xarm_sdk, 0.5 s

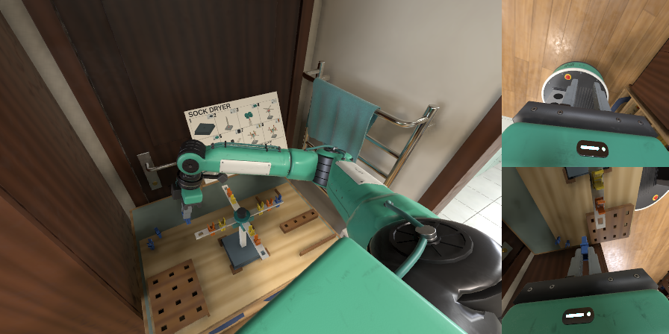R 568 -145 1103, 6 26 -96, -98 21 0, 11. L 5 402 704, 0 0 -100, 100 3 0, 30. Base. Head -38 42. Camera 119 -51 1657, 59 -46 -66, -61 -79 0
right.set_servo_cartesian([568.0, -145.4, 1103.0, -180.0, 15.6, -102.2])
right.set_gripper_position(88)
left.set_servo_cartesian([4.7, 401.7, 703.9, -179.9, 0.1, 91.6])
left.set_gripper_position(232)
base.move(0.0, 0.0, 0.0)
head.move(-37.6, 41.5)

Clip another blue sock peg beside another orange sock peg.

right.set_servo_cartesian([518.8, -161.8, 1099.8, -180.4, 15.3, -100.7])
right.set_gripper_position(57)
left.set_servo_cartesian([4.5, 401.4, 704.2, -179.9, 0.1, 91.6])
base.move(0.2, -0.1, 0.0)
head.move(-37.5, 41.6)
